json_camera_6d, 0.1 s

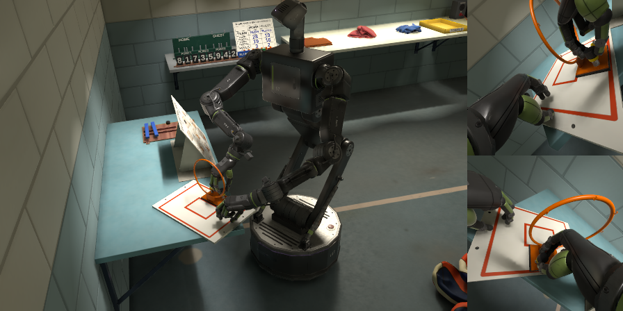R -44 142 1647, 5 91 42, -93 19 -32, 16, tips 15 32 124, 24 63 125, 6 63 125, -10 40 63, -21 39 57. L -25 241 1535, -36 79 51, 93 35 10, 29, tips 15 -25 124, 24 -69 125, 6 -70 125, -10 -40 66, -22 -39 59. Base. Camera 1724, -6 -86 -51
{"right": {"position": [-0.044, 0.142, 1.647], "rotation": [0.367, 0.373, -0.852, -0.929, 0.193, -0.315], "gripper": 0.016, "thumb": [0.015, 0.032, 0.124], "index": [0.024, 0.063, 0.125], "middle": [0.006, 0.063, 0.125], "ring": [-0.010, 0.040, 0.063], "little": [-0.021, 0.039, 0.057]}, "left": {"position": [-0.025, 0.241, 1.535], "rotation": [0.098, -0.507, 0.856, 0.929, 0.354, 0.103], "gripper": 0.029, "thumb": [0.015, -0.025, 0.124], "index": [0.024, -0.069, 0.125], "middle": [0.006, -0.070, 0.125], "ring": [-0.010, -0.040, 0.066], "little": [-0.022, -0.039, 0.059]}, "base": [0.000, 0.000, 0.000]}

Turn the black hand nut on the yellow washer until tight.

{"right": {"position": [-0.045, 0.143, 1.647], "rotation": [-0.106, 0.426, -0.899, -0.993, -0.006, 0.114], "gripper": 0.001, "thumb": [0.017, 0.048, 0.118], "index": [0.023, 0.053, 0.122], "middle": [0.006, 0.057, 0.122], "ring": [-0.010, 0.040, 0.060], "little": [-0.020, 0.040, 0.055]}, "left": {"position": [-0.022, 0.248, 1.541], "rotation": [0.100, -0.508, 0.856, 0.931, 0.351, 0.100], "gripper": 0.042, "thumb": [0.014, -0.012, 0.125], "index": [0.024, -0.069, 0.125], "middle": [0.006, -0.070, 0.125], "ring": [-0.010, -0.040, 0.066], "little": [-0.021, -0.039, 0.060]}, "base": [0.000, 0.000, 0.000]}
